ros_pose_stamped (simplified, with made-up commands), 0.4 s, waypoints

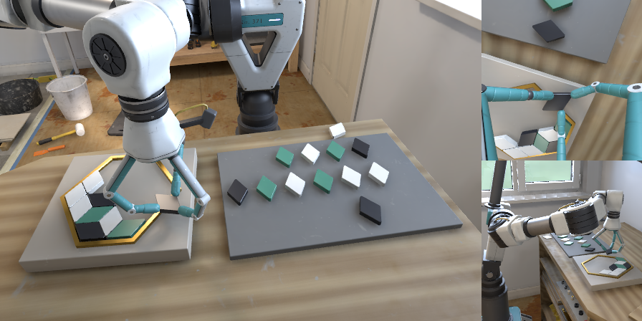R 610 -196 35, 0 0 -100, 98 -20 0, 36, tips 0 -23 165, 22 12 167, -22 12 166. Base. Camera 994 -83 458, -77 1 -63, 5 100 -5
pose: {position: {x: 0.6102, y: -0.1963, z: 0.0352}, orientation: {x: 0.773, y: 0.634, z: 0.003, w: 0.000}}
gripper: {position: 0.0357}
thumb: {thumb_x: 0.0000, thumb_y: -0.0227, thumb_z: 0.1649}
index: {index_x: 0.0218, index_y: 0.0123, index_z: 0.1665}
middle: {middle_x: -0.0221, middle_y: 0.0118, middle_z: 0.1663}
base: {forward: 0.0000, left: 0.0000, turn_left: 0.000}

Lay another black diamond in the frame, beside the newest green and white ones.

pose: {position: {x: 0.6063, y: -0.2585, z: 0.0393}, orientation: {x: 0.705, y: 0.709, z: 0.000, w: 0.001}}
gripper: {position: 0.0208}
thumb: {thumb_x: 0.0000, thumb_y: -0.0165, thumb_z: 0.1620}
index: {index_x: 0.0110, index_y: 0.0064, index_z: 0.1616}
middle: {middle_x: -0.0119, middle_y: 0.0062, middle_z: 0.1613}
base: {forward: -0.0001, left: -0.0001, turn_left: 0.000}
